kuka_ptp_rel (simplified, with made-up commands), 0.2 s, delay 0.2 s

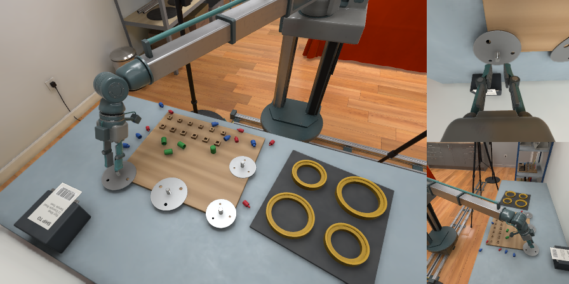R joints 22 90 280 298 11 -65 -24, 1119 -387 69, 47 0 -88, 0 100 0, 24. Torso joints 628. Base. Camera 1369 97 633, -58 -32 -75, -41 91 -7

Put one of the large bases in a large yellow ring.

PTP_REL {A1 -0.01, A2 -0.52, A3 0.3, A4 -0.2, A5 0.05, A6 0.52, A7 -0.11}
